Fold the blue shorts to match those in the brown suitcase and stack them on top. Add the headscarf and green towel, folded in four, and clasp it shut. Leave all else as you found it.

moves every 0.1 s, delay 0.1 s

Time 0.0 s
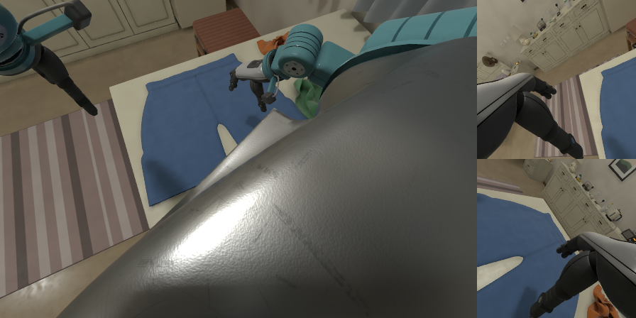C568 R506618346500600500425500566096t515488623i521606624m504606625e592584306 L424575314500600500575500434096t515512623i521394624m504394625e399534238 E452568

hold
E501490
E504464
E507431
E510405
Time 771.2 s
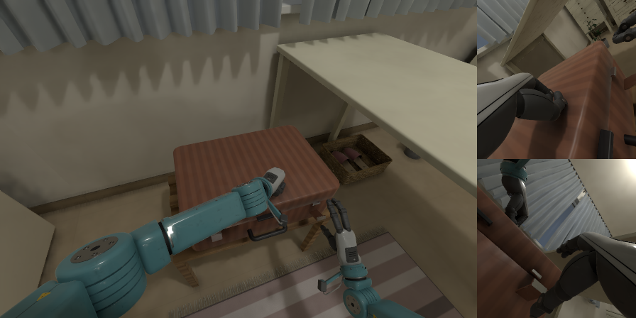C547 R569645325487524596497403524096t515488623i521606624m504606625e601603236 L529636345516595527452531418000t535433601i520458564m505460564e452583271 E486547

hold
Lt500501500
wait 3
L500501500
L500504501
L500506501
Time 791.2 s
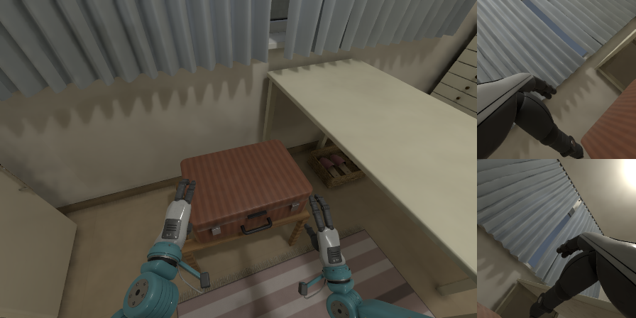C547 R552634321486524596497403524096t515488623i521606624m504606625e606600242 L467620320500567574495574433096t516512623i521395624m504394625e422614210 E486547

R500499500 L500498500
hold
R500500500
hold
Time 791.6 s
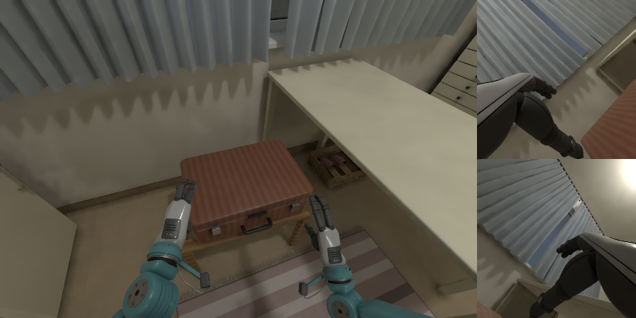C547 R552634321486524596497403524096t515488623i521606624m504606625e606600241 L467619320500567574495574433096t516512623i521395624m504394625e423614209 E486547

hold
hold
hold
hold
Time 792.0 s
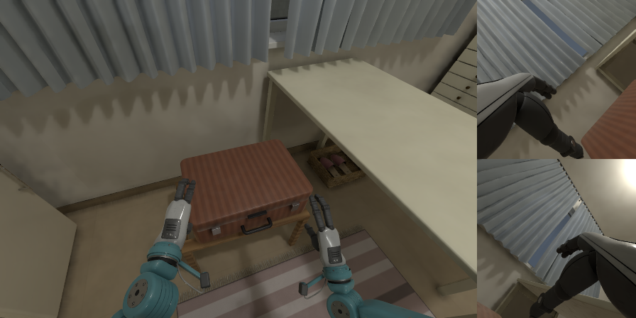C547 R552634321486524596497403524096t515488623i521606624m504606625e606600241 L467619320500567574495574433096t516512623i521395624m504394625e423614209 E486547

hold
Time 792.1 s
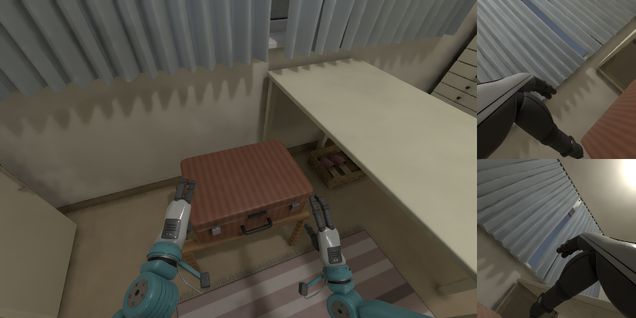C547 R552634321486524596497403524096t515488623i521606624m504606625e606600241 L467619320500567574495574433096t516512623i521395624m504394625e423614209 E486547

hold
hold
hold
hold
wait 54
done
